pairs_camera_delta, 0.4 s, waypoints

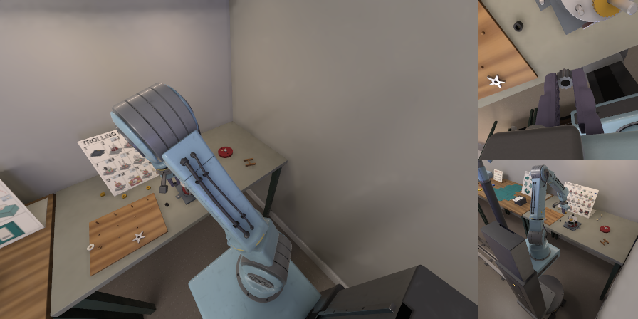R -279 101 679, 1 71 70, 92 -27 27, 14. Base. Camera 1512, 0 -72 -70

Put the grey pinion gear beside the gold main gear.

position x=+21 y=-52 z=+57 rotation rx=-0.1 ry=-5.2 rz=-5.2 grip=-14 | base forward=+0 left=+0 turn_left=+0.0
